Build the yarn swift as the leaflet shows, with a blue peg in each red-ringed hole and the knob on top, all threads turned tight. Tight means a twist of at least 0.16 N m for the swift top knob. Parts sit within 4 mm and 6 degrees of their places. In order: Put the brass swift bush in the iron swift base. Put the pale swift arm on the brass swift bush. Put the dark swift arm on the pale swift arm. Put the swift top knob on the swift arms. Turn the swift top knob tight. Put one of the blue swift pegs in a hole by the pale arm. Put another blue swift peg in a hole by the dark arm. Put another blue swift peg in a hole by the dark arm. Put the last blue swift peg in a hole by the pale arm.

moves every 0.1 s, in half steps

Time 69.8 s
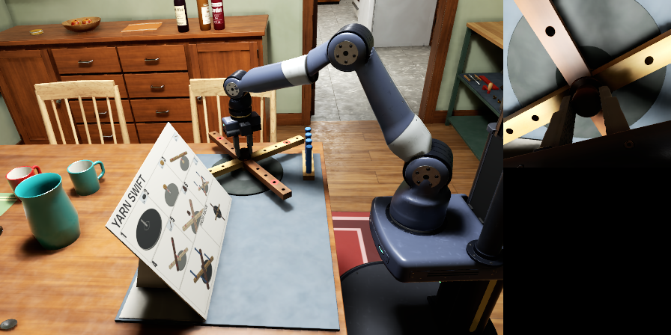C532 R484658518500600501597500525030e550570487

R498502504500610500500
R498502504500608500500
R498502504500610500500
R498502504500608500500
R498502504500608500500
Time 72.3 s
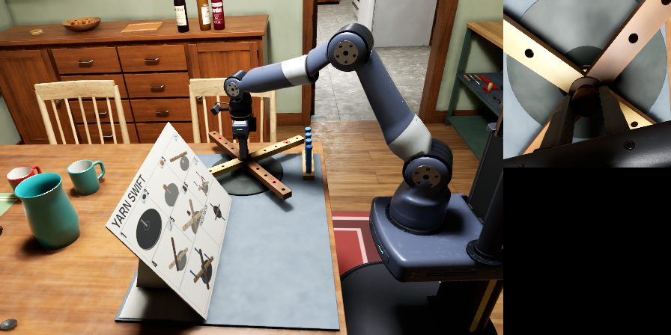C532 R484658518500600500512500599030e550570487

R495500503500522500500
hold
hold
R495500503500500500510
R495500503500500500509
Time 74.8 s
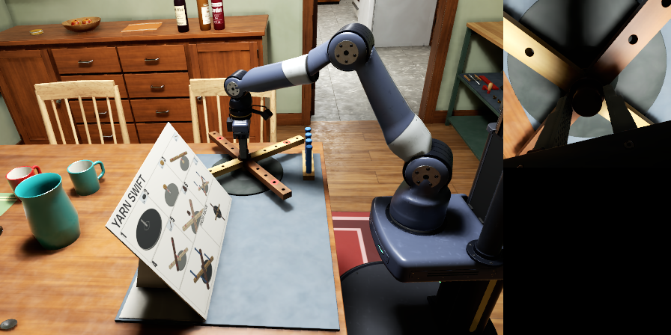C532 R484658518500600500496500400039e550570487

R497504502502394499500
R498502504502394499500
R497502502499392498500
R497502502499392498500
R497504502500392500500
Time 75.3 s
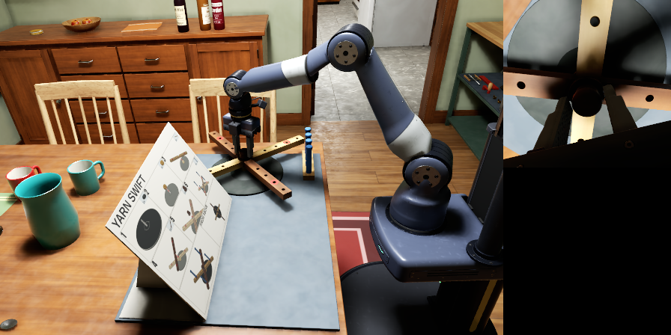C532 R484658518500600500588500453039e550570487

R498502504500394500500
R498502504500394500500
R495504503500392500500
R497504502500394500500
R497502502500394500500
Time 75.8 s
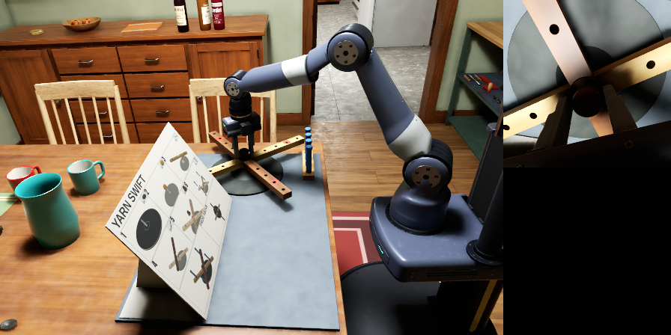C532 R484658518500600500587500550039e550570487

R497502502500418500500
R497502502500460500500
hold
hold
R498504504500502500461
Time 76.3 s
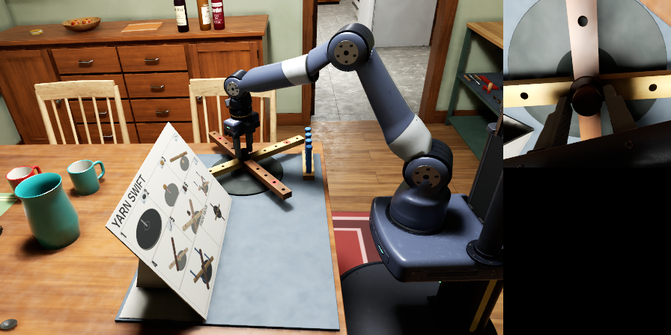C532 R484658518500600500570500572039e550570486

hold
hold
hold
R497502502499524498500
R497502502499568498500
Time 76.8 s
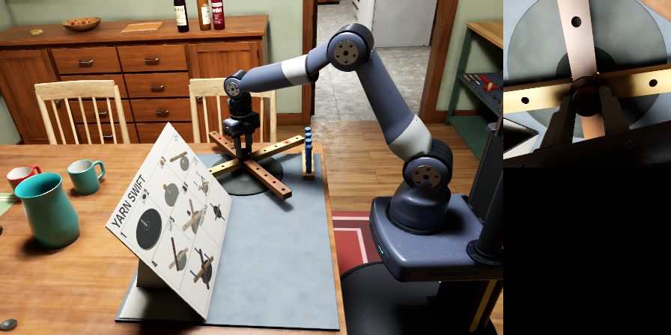C532 R484658518500600500575500566030e550570487

R497502502500600500500
R498502504500608500500
R498502504500610500500
R498502504500608500500
R498502504500610500500
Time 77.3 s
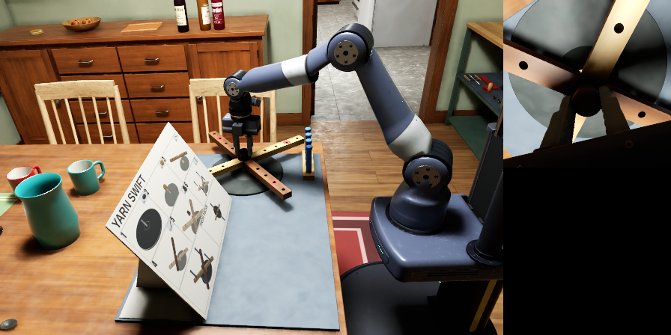C532 R484658518500600500596500473030e550570487

R498502504500610500500
R498502504500610500500
R498502504500608500500
R498502504500610500500
R498502504500612500500
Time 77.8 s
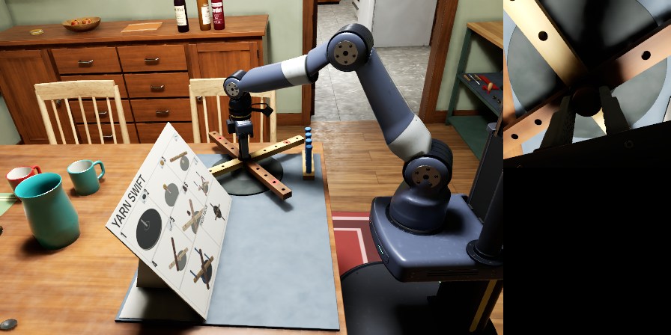C532 R483658518500600500515500401030e550570487

R498502504500610500500
R498502504500610500500
R498502504500612500500
R497502502500612500500
R497502502500610500500
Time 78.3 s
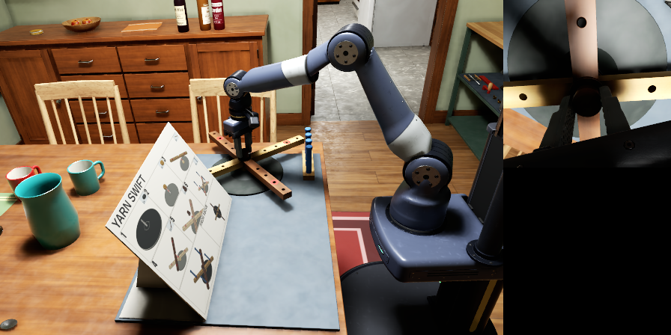C532 R484658518500600501423500436031e550570487

R497502502500612500500
R497502502500610500500
R498502504500612500500
R498502504498586501500
R498502504500542500500
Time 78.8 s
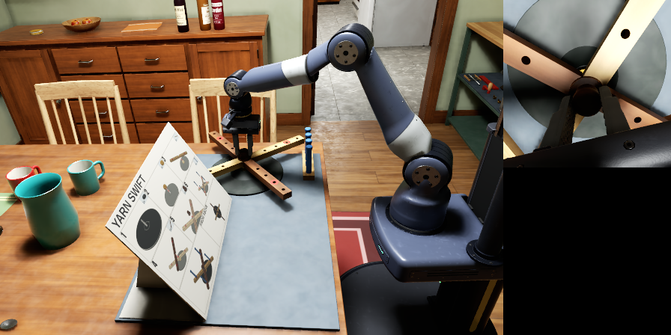C532 R484658518500600500402500520031e550570487

R497502502500512500500
hold
hold
R497502502500502500516
hold
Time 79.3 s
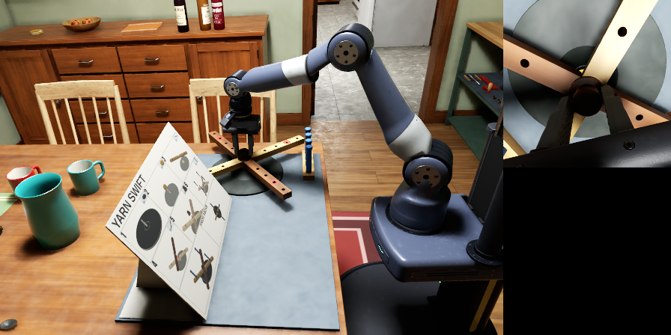C532 R484658518500600501402500522040e550570487

hold
hold
hold
hold
R498482504
R498462504500500500489
